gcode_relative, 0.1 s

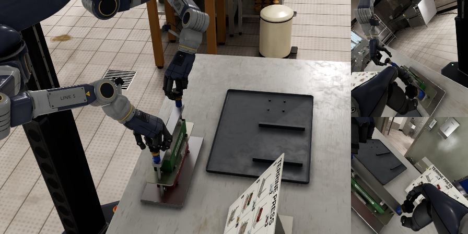R 445 -96 241, -1 -1 -100, 89 46 -1, 45, tips 15 17 124, 24 76 126, 6 77 126, -10 40 65, -21 39 58. L 378 160 241, 0 0 -100, 10 99 0, 44, tips 15 -17 124, 24 -76 125, 6 -76 125, -10 -41 64, -21 -38 57. Base. Camera 1066 -862 1151, -44 63 -64, 86 50 -10

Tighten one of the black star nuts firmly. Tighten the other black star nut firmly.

T1 G91 G1 X-0.2 Y-0.3 Z0.6 A0.0 B0.1 C6.6 S44.5
T2 G91 G1 X0.1 Y-0.3 Z-0.6 A-0.5 B0.0 C6.0 S44.4
T2 M100 (little) -0.3 0.5 1.2
